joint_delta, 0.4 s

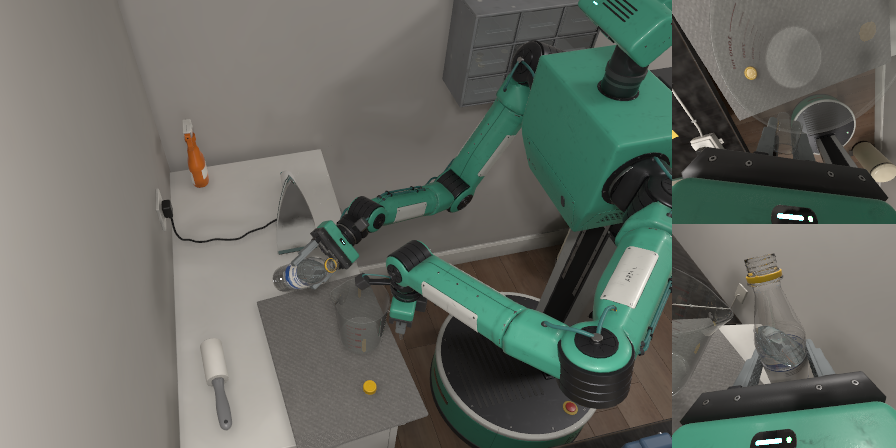R joints 26 -3 -26 92 18 -35 128, 731 60 220, 82 56 -15, 49 -53 69, 59. L joints 96 44 -109 109 -92 75 -143, 548 205 173, 0 0 -100, -46 -89 0, 22. Torso joints 739. Camera 821 832 1237, -14 -66 -74, -98 22 -1

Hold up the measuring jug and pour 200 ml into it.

R500500499499499503498494 L499499501500498498502492
